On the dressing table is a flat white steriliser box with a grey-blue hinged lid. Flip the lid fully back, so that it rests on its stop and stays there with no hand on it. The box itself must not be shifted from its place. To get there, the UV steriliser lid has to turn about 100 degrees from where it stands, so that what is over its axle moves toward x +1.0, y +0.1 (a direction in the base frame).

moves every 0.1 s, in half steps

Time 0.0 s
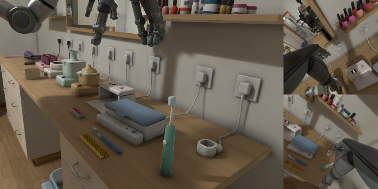C518 R490509375500600500578500562114t518487647i525624648m505625649r485625645l467623622e433427285 L455492505500600500422500438114t518513647i525376648m505376649r485375645l467377622e379502483

R494496496 L496498500
R491498500501502497500t500503501i500496501m500496500r500496500l500497501
R488504508505502491500t500507501i500493501m500493500r500493500l500495503
R482510517508504485500t500510501i500491500m500490500r500490500l500493504
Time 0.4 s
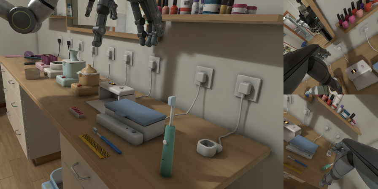C518 R489510376502600501579497561108t518493648i525618650m505619649r485619645l466619624e433429285 L455492505500600500422500438114t518513647i525376648m505376649r485375645l467377622e379502483

R478516524513504481500t500510500i500491500m500490500r500490500
R476520529514506478500t500510500i500491500m500490500r500490500l501494503
R473524532515506475500t500510500i500490500m500490500r500490500l500494502
R473530537515506475500t500511500i500489500m500489500r500490500l500493503
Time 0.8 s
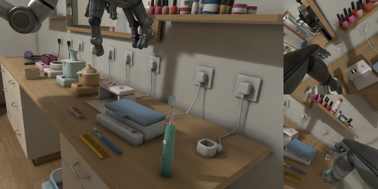C518 R486514381515598509579482558081t518506648i525605649m505606649r485606645l467610628e432446280 L454492505500600500421500438114t518513647i525376648m505376649r485375645l467377622e379502483

R474532539515506475500t500511500i500489500m500489500r500489500l500492502
R474536539516506477500t500510500i500490500m500489500r500489500l500490501
R476538538516506477500t500509500i500490500m500490500r500490500l500490500
R476542538514506478500t500502500i500495500m500495500r500495500l500491500
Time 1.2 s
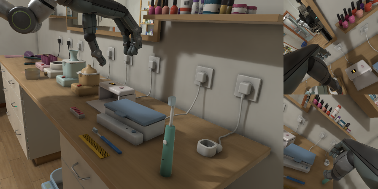C518 R483520388529594517578466553055t518518648i525591649m505592649r485592645l467597630e428480280 L455492505500600500422500438114t518513647i525376648m505376649r485375645l467377622e379502483

R476544538514506478500t500502500i500497500m500497500r500497500l500496500
R476544538512506479500t500503500l500497500
R478546537512506479500t500500499i500499500
R479548536511506481500t500504499i500497499m500498499
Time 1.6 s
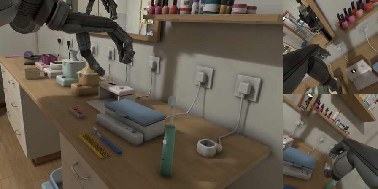C518 R481527394540589522575455548052t518520648i525590649m505590649r485591645l467593630e416513289 L454492505500600500422500438114t518513647i525376648m505376649r485375645l467377622e379502484

R479552536511506481500t500502500i500499500m500499500
R479556536511506481500t500504500i500498500
R478562539513506481500t500500501i500501500
R479566541513506481500t500499500
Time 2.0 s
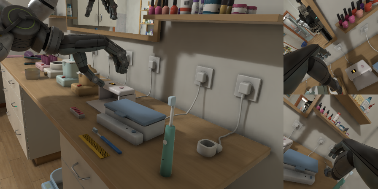C518 R478537402551582527571442541049t518522648i525588649m505589649r485591645l467593630e397538304 L454492505500600500422500438114t518513647i525376648m505376649r485375645l467377622e379502483

R480574542513506481500
R484582545511506481500i500501500
R485588549511504481500
R491594551512504483500
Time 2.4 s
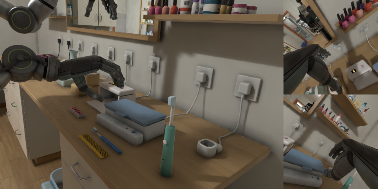C518 R476551410561574530565432535050t518522648i525590649m505589649r485591645l467593630e373553322 L454492505500600500422500438114t518513647i525376648m505376649r485375645l467377622e379502483

R495596551510504484500
R503598549507504488500
R508588545506502490500
R510568535
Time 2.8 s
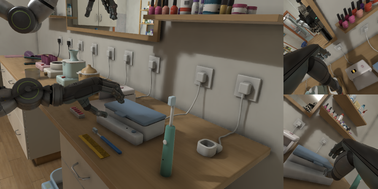C518 R477565417566568532561426530050t518521648i525590649m505589649r485591645l467593630e361559337 L454492505500600500422500438114t518513647i525376648m505376649r485375645l467377622e379502483

R509546524
hold
hold
R498500501
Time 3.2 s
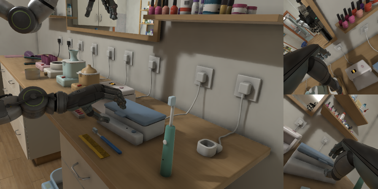C518 R479571420567567533560426530050t518521648i525590649m505589649r485591645l467593630e361559341 L455492505500600500422500438114t518513647i525376648m505376649r485375645l467377622e380502483

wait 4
R497496499
hold
R496496500
hold
hold
hold
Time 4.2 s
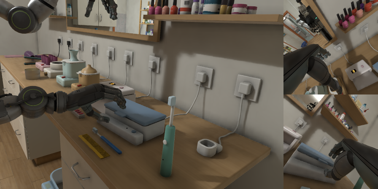C518 R479571420567567533560426530050t518521648i525590649m505589649r485591645l467593630e361559341 L455492505500600500422500438114t518513647i525376648m505376649r485375645l467377622e379502483

R506502508
R517508517
R528510527
R532512531
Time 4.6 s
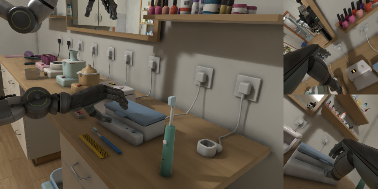C518 R481573422567567533560426530050t518521648i525590649m505589649r485591645l467593630e364560343 L454492505500600500422500438114t518513647i525376648m505376649r485375645l467377622e379502483

R531508532
R526504527
R519500522
R514496516
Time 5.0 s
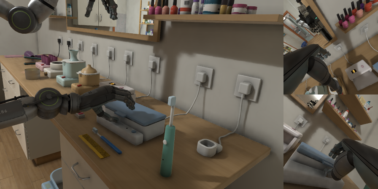C518 R487574427567567533560426530050t518521648i525590649m505589649r485591645l467593630e369560347 L455492505500600500422500438114t518513647i525376648m505376649r485375645l467377622e379502483

R508490512
R503484507
R503472505
R502462504
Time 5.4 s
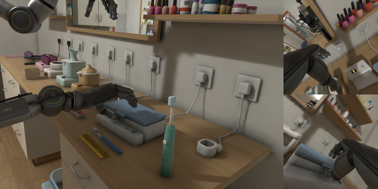C518 R488572429567567533560426530051t518521648i525590649m505589649r485591645l467593630e371560348 L455492505500600500422500438114t518513647i525376648m505376649r485375645l467377622e379502483

R503446505t500501500
R503434507
R510422513t500502500
R518414520
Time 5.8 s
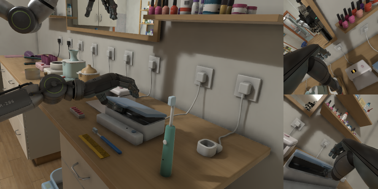C518 R489562430567567533560426530051t518521648i525590649m505589649r485591645l467593630e375560348 L454492505500600500422500438114t518513647i525376648m505376649r485375645l467377622e379502483

R528410531t500502500
R537410540
R545418549
R552428555
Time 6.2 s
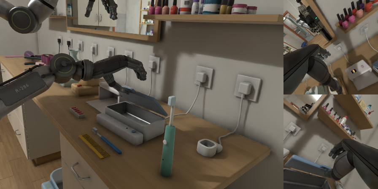C518 R495548436566567533560426530050t518521648i525590649m505589649r485591645l467593630e386559353 L455492505500600500422500438114t518513647i525376648m505376649r485375645l467377622e379502483

R557442560t500502500
R559454559
R555468556
R551480551
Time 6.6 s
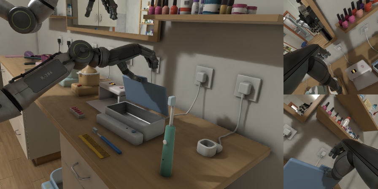C518 R505541445566567533560426530049t518522648i525590649m505589649r485591645l467593630e400556362 L455492505500600500422500438114t518513647i525376648m505376649r485375645l467377622e379502483

R540488543
R532494536
R524496527
R516498519
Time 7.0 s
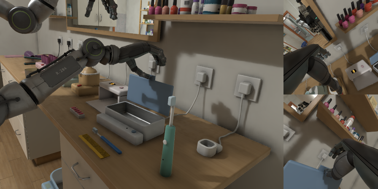C518 R513539452567567533560426530049t518523648i525590649m505589649r485591645l467593630e406553368 L455492505500600500422500438114t518513647i525376648m505376649r485375645l467377622e379502483

R508500512t500499500
R504498509
hold
hold
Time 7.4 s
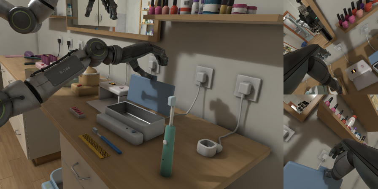C518 R514539454567567533560426530050t518522648i525590649m505589649r485591645l467593630e407553370 L454492505500600500422500438114t518513647i525376648m505376649r485375645l467377622e379502483

R498498501
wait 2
R485492487t501496500i500504500m500504500r500503500l500503500
R469484472t501492500i500507500m500507500r500507500l500506500
R446474450t500489500i500510500m500510500r500510500l501507500
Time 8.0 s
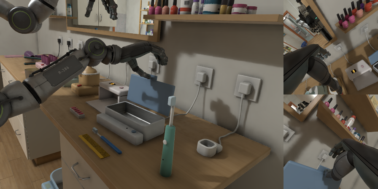C518 R513539452567567533560426530057t518518648i525593649m505593649r485594645l467596630e406553368 L455492506500600500422500438114t518513647i525376648m505376649r485375645l467377622e379502483

R429466434t500489500i500510500m500511500r500510500l501509500
R418460424i500508500m500508500r500508500l500509499
R414460421t500496500
R417460422
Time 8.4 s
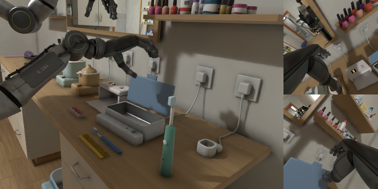C518 R500533440567567533560426529079t518507648i525604649m505604649r485605645l467607629e398556358 L454492505500600500421500438114t518513647i525376648m505376649r485375645l467377622e379502483

R421462427m500501500
R434468440
R451476457
R471486476
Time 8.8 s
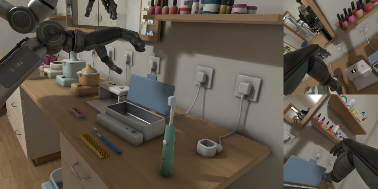C518 R489528430567567533560426529080t518507648i525605649m505605649r485605645l467608629e392557347 L454492505500600500422500438114t518513647i525376648m505376649r485375645l467377622e379502483

R486492489
hold
hold
hold
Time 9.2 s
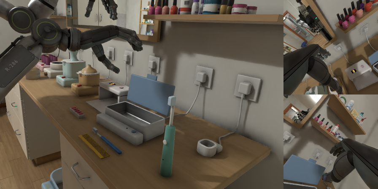C518 R488527428567567533560426530080t518507648i525605649m505605649r485605645l467608629e391557346 L455492505500600500422500438114t518513647i525376648m505376649r485375645l467377622e379502483

hold
hold
hold
hold
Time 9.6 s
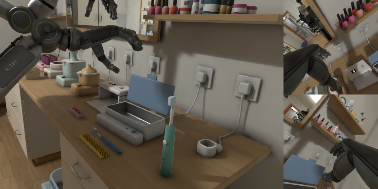C518 R487527428567567533560426530080t518507648i525605649m505605649r485605645l467608629e391557346 L455492505500600500422500438114t518513647i525376648m505376649r485375645l467377622e379502483

hold
hold
hold
hold
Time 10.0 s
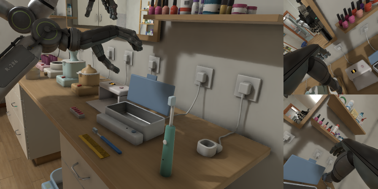C518 R487527428567567533560426530080t518507648i525605649m505605649r485605645l467608629e391557346 L455492505500600500421500438114t518513647i525376648m505376649r485375645l467377622e379502483

done
